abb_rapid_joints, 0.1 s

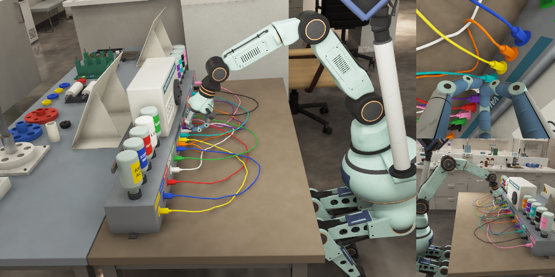R joints -11 14 86 -11 38 16, 639 95 77, 47 1 -88, 88 2 47, 3, tips 0 -15 142, -1 -3 132, -11 4 136. Torso joints 12. Base. Camera 381 1470 767, 12 -87 -47, -99 -9 -9
MoveAbsJ [-11.2,14.3,86.4,-11.2,38.0,16.1], vmax, fine, tool0;
g_MoveTo 3.2;
Set_thumb [0.0,-14.8,142.2];
Set_index [-0.6,-2.5,132.1];
Set_middle [-10.6,4.2,136.0];
Set_torso [11.9];
Set_base [0.0,0.0,0.0];

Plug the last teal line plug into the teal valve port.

MoveAbsJ [-11.2,13.8,86.6,-11.0,38.0,16.0], vmax, fine, tool0;
g_MoveTo 8.4;
Set_thumb [0.0,-12.7,140.9];
Set_index [-9.8,-6.0,127.1];
Set_middle [-11.7,6.6,141.9];
Set_base [0.1,0.0,0.0];
